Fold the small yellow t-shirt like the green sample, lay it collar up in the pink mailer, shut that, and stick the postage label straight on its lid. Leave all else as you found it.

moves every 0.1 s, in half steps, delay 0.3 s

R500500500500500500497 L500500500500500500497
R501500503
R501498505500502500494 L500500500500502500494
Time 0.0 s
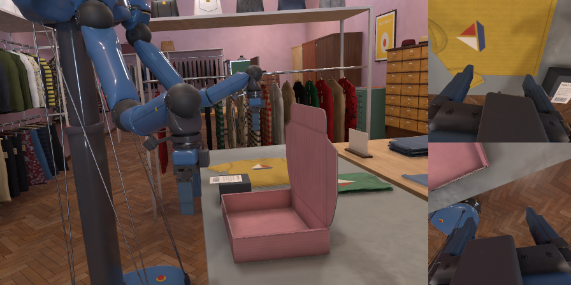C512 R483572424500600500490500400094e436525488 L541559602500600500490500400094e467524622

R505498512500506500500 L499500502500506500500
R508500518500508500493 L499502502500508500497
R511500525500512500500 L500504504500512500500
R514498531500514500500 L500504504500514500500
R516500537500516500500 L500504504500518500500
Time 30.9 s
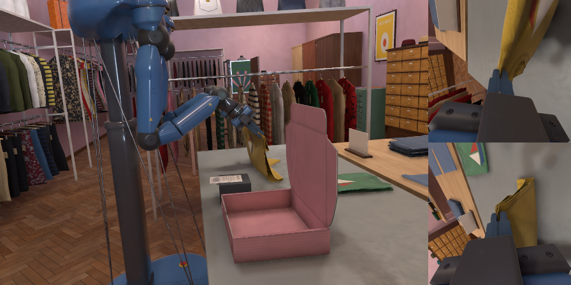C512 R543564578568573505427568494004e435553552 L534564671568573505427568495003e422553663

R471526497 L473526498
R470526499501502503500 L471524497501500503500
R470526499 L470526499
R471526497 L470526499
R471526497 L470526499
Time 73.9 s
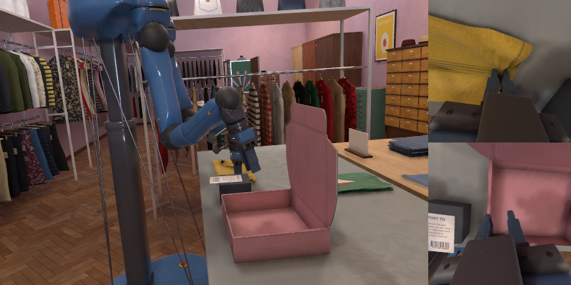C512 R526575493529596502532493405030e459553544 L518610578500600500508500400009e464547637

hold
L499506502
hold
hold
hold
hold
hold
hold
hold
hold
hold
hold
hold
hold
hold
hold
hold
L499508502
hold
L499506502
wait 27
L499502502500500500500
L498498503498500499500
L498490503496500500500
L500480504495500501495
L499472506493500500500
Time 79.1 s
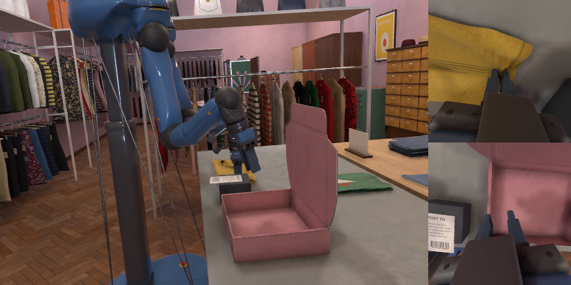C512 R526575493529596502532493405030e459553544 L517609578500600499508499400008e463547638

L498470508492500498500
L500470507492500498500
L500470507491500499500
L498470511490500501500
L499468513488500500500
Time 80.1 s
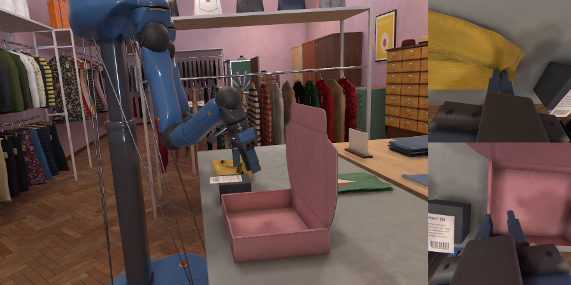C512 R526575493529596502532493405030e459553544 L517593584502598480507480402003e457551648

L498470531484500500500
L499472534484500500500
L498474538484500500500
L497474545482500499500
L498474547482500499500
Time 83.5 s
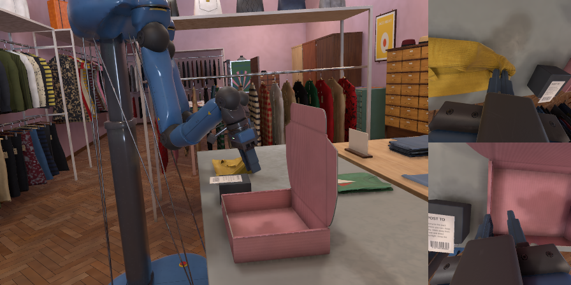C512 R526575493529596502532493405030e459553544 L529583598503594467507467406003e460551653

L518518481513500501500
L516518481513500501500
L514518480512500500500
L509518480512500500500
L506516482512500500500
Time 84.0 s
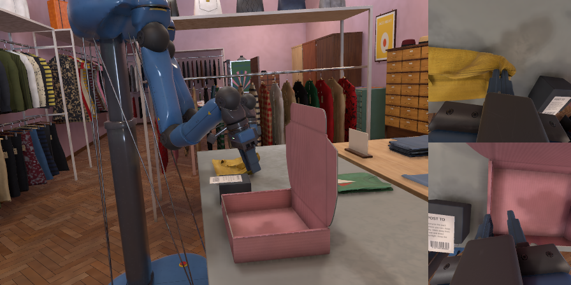C512 R526575493529596502532493405030e459553544 L535588591501598481507481402003e469547644

L503516483512500500500
L498516483511500502500
L496516484511500502500
L495514485512500500500
L495510488509500501500
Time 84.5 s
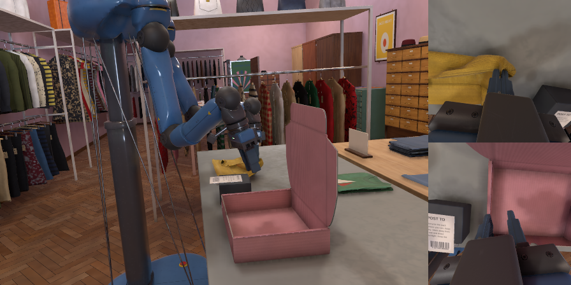C512 R526575493529596502532493405030e459553544 L537593587501600491508491401003e473544639

L496508491504500500500
L499504495503500499500
hold
hold
hold
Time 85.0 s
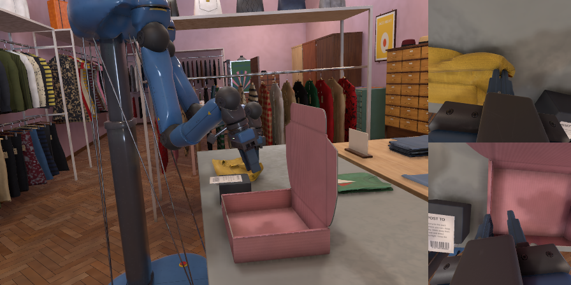C512 R526575493529596502532493405030e459553544 L536597583500600500508500400003e475542634

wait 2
L496500500
L491502499
L485502498
L480504495
L475506495499500502500
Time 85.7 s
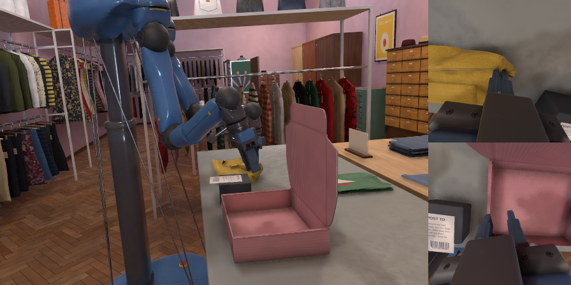C512 R526575493529596502532493405030e459553544 L535597583500600500508500400003e474542634

L474508497
L474508497
L475510495
L474512494
L474514494
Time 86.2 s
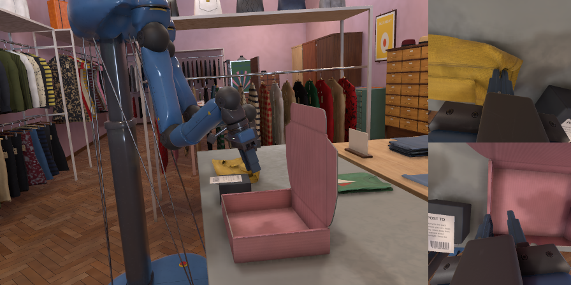C512 R526575493529596502532493405030e459553544 L530599582500600500508500400003e471544635

L474516494
L474520494
L475520495
L477518496
L481514496
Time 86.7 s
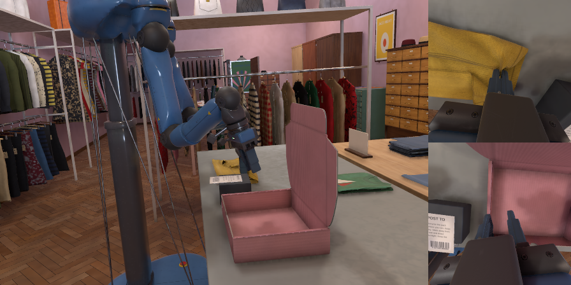C512 R526575493529596502532493405030e459553544 L523603580500600500508500400003e467546636

L488510497500500500511
hold
L500502500
L500500500
hold
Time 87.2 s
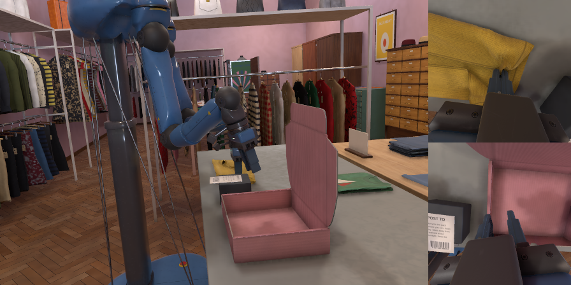C512 R526575493529596502532493405030e459553544 L518607579500600500508500400003e464547637

hold
hold
hold
hold
hold
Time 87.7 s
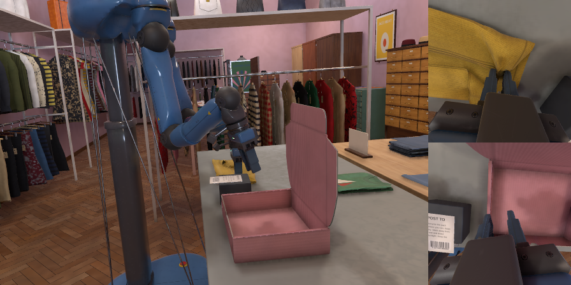C512 R526575493529596502532493405030e459553544 L518607579500600500508500400014e464547637

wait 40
L500500500500500500514
hold
hold
hold
hold
L500498500
hold
L500498500
L500496500
L502492504
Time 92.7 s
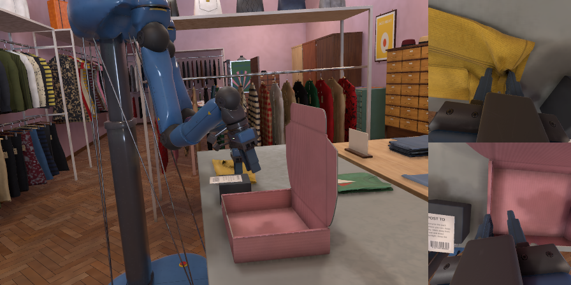C512 R526575493529596502532493405030e459553544 L518607579500600500508500400028e464547637

L505486507500500500503
L510482511
L514478513
L515476514
L514476513
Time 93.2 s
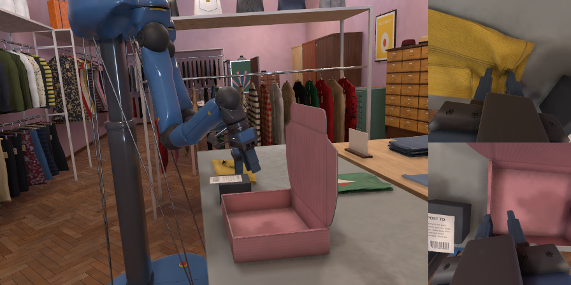C512 R526575493529596502532493405030e459553544 L519604580500600500508500400028e464547638

L510480511
L507488508
L504494505
hold
hold
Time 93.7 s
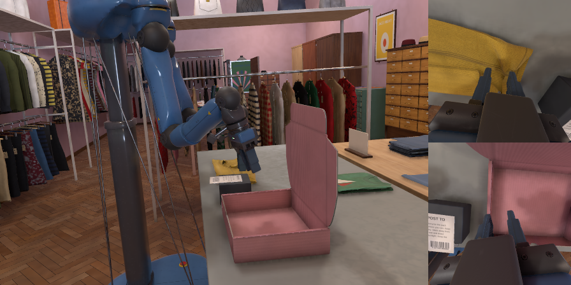C512 R526575493529596502532493405030e459553544 L522599583500600500508500400031e465547638

hold
R500496500 L500496500
R500484500e500484500 L500484500e500484500
R500468500e499466502 L500468500e499466502
R500454500e500456500 L500456500e500456500
R497446501e502456497 L497448501e500458500
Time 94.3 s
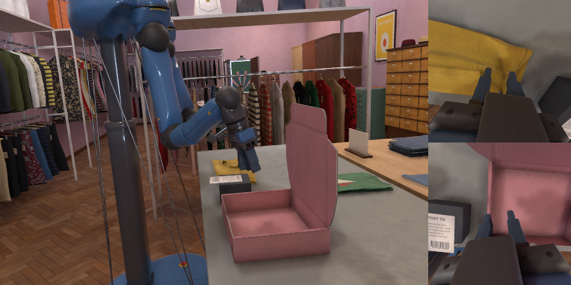C512 R526573493529596502532493405030e459552544 L523597583500600500508500400031e465546639

R497450501e501458498 L497450501e500460500
R500458500e500460500 L500456500e500460500
R500462500e500460500 L500460500e500460500
R500460500e500460500 L500460500e500460500
R500462500e499460502 L500464500e500460500
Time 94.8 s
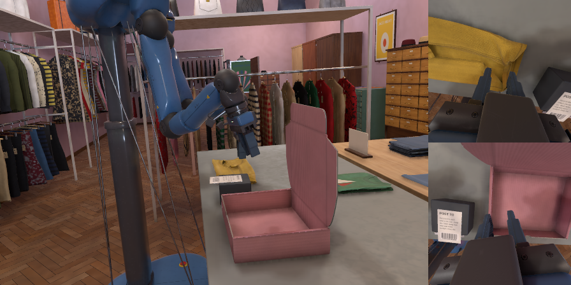C512 R525561493529596502532493405030e459542543 L522585583500600500508500400031e465536639

R500472500e495460504 L500472500e499460502
Re495476504 Le499476502
hold
hold
hold
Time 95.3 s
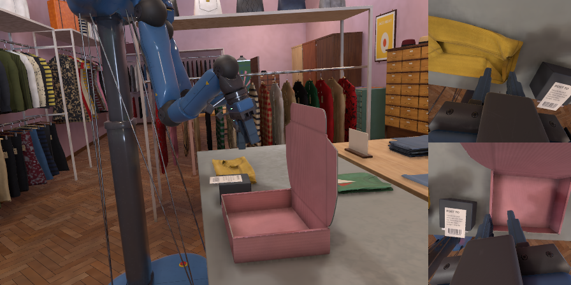C512 R526552493529596502532493405030e459531544 L523576583500600500508500400031e465525639

hold
L493502505500498500495
L483506509500494500488
L470514515500490500500
L460522521500486500482
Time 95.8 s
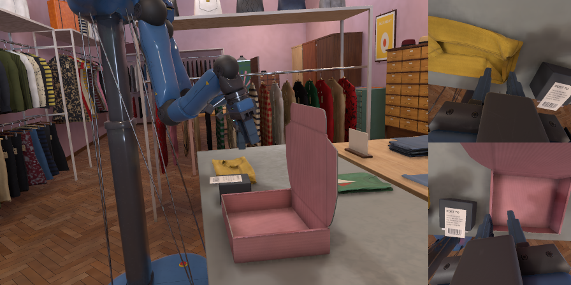C512 R526552493529596502532493405030e459530544 L523576583500600500508500400031e465524639

L453528526500480500500
L449530528500478500488
L446534529500478500500
L445534526500476500493
R500498500 L450534522500478500500
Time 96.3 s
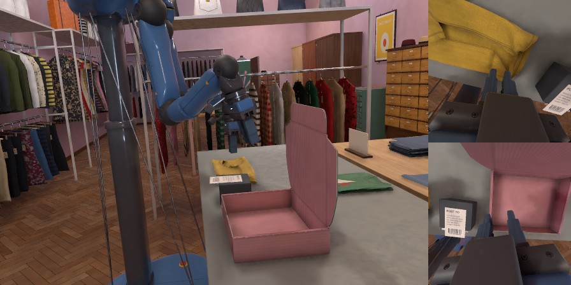C512 R526552493529596502532493405030e459530544 L513582589500600500521500402007e458528645

L457532519500480500500
L462532513500480500500
L466530510500480500500
L467532509500482500500
L467532509500482500500
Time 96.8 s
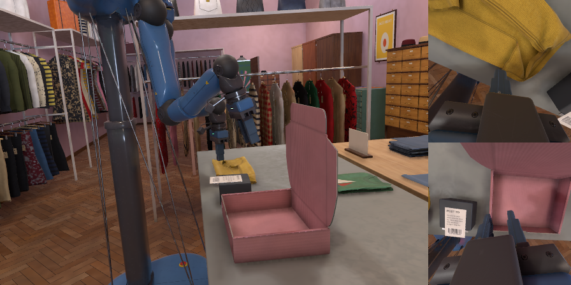C512 R526552493529596502532493405030e459530544 L499591595500600500541500409000e447531654

L470532508500482500500
L474532505500482500500
L482528503500484500500
L487524502500488500500
L496522500500490500500
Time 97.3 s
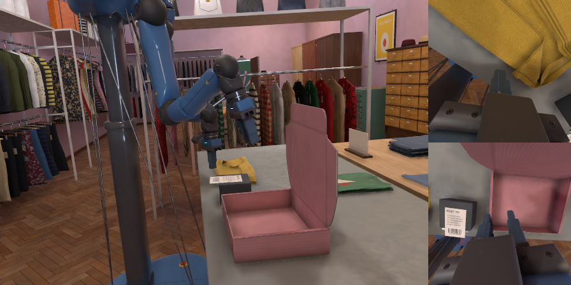C512 R526552493529596502532493405030e459530544 L490600597500600500557500418000e442532660

L499520497500490500500
L503516495500492500500
L505510491499496502500
L507504488
L510500487498500499500
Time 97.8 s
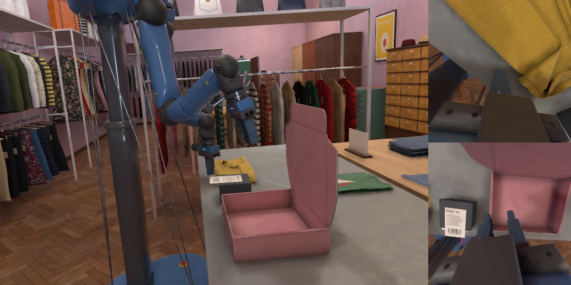C512 R526552493529596502532493405030e459530544 L488607597500600501566500425000e442532660

L515500486
L518500485
L512500491
hold
hold
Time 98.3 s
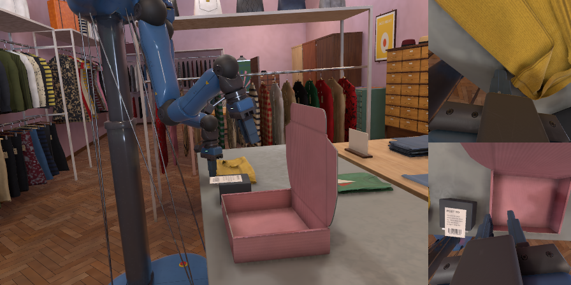C512 R526552493529596502532493405030e459530544 L491608593500600500567499425000e444531657

L498498499
hold
hold
L503500499496502500500
L503500499491502499500
L504500498484502500500
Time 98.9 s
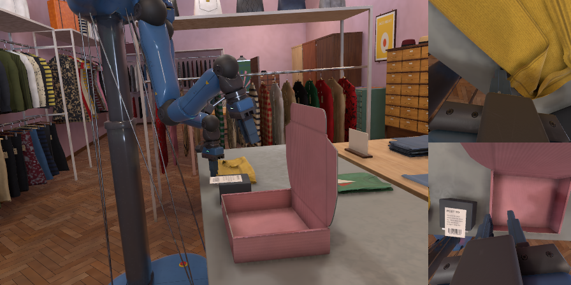C512 R526552493529596502532493405030e459530544 L492608592500600500567500425000e446531655

L505502496479502500500
L505502496479502497500
L506500494480502498500
L506500494485504498500
R500500500 L508500493489504498500
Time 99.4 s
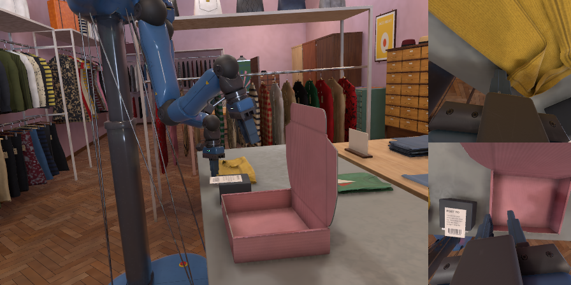C512 R526552493529596502532493405030e459530544 L493608592500599489565491425000e443532659

L511500493491504499500
L513500489492504498500
L513500489492504498500
L515498490494504499500
L517498487494506499500
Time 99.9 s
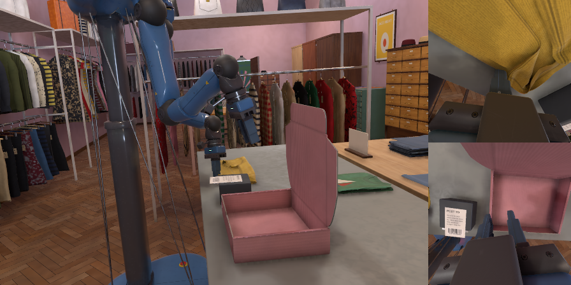C512 R526552493529596502532493405030e459530544 L495608590501597475563480425000e442532661

L517500487495506497500
L517500487495506497500
L515498486493508496500
L516498484493508496500
L518500485493510496500
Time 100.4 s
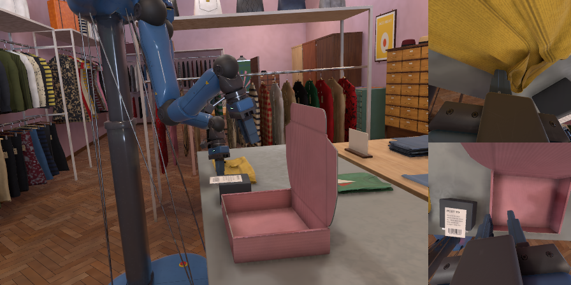C512 R526552493529596502532493405030e459530544 L500608587502595469559474423000e444532659

L519500483493512496500
L519500483494512494500
L521498480495512493500
L518500481495514493500
L514500480496514495500
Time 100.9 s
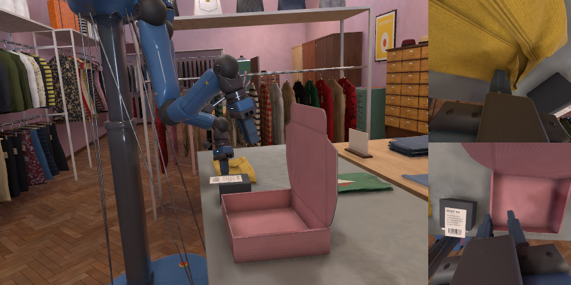C512 R526552493529596502532493405030e459530544 L504608583502593463550467420000e447531656

L512500479496514495500
L510500478497512494500
L507498476497512494500
L506500474497514494500
L507500472495514493500
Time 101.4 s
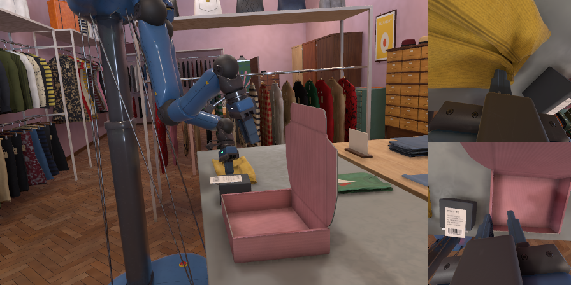C512 R526552493529596502532493405030e459530544 L509608576503591458536460416000e452530652

L507500472495514493500
L506500474497512494500
L504498477499510495500
L504500481499510495500
L504500486498508496500
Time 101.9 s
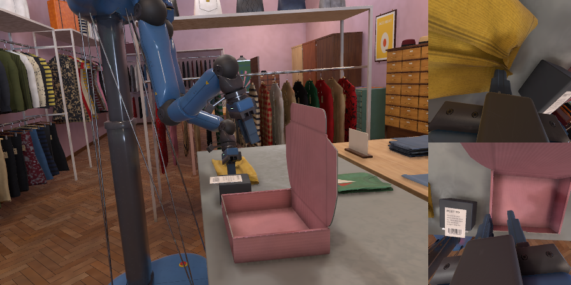C512 R526552493529596502532493405030e459530544 L511608570503589455524456414000e455529648

L502500489
L500500496500502500500
hold
hold
hold
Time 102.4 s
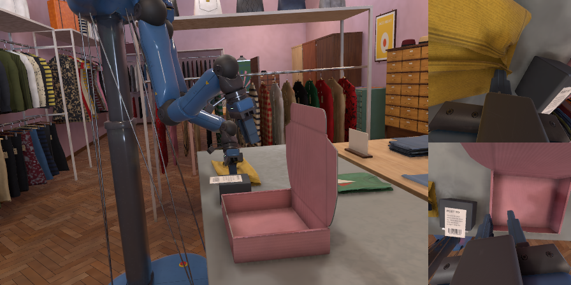C512 R526552493529596502532493405030e459530544 L512608565503589454516454413000e458528645

R498500503 L499494502
R498502508 L500486504
R495506516499500502500 L501478510498500499500
R492508521 L502472513
R489512526500500504500 L501472514
R489514531500500504503 L501474514501500498510
